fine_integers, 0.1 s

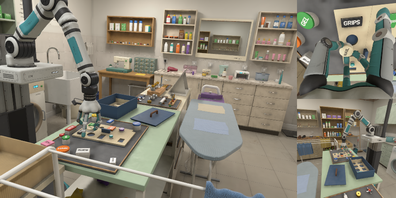R 536 -54 73, 1 -1 -100, 84 54 0, 35, tips 0 -25 146, 99 -32 140, 15 20 145, -15 21 146, -98 -32 141. Base. Camera 1086 -906 519, -27 92 -27, 95 30 7
53620,-5407,7266,14980,27461,-40,3476,0,-2522,14584,9917,-3214,14034,1462,2023,14543,-1494,2123,14581,-9807,-3193,14065,0,0,0

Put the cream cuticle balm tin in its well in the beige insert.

52744,-3473,5486,13937,28120,58,1974,0,-1422,14084,9593,-3058,14267,982,1362,14184,-894,1323,14181,-9260,-3043,14358,0,-6,-1
